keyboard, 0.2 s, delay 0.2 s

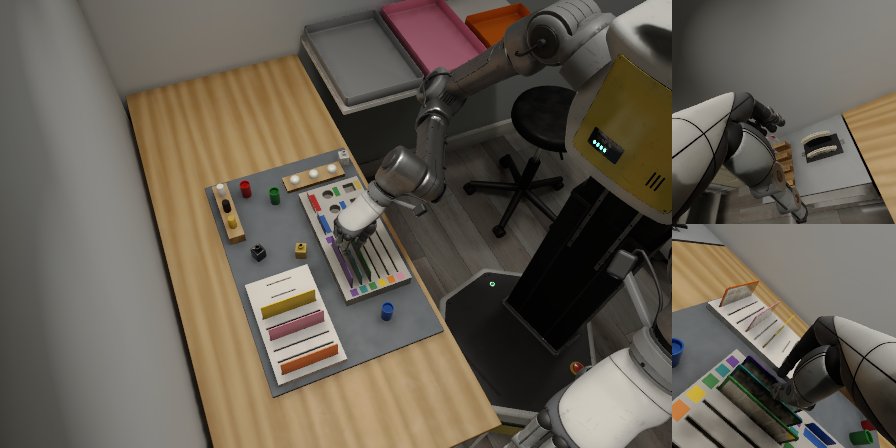R 43 1034 644, -9 100 -3, -84 -9 -54, 2, tips 16 37 134, 17 64 135, 7 47 76, -11 43 70. L 236 599 140, 0 100 0, 81 0 59, 104, tips 9 10 133, 25 -112 135, 7 -113 135, -11 -113 131. Base. Camera 1156, 0 82 57, 100 0 0

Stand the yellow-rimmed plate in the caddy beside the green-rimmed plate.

R> a32 s25 q17 middle 0 0 1
